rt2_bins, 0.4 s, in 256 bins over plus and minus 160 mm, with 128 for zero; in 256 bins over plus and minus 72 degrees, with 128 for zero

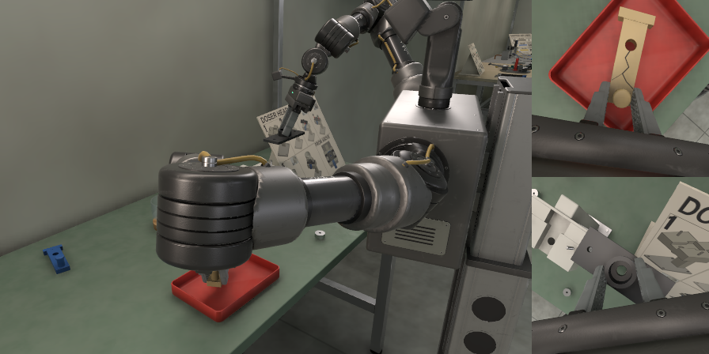R 444 -183 244, 34 20 -92, 52 -86 0, 38. L 410 305 60, 9 -36 -93, -97 -24 0, 29. Camera 40 915 570, 36 -85 -38, -92 -39 0

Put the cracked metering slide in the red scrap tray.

0 128 128 128 128 128 128 254 129 128 122 128 128 128 254
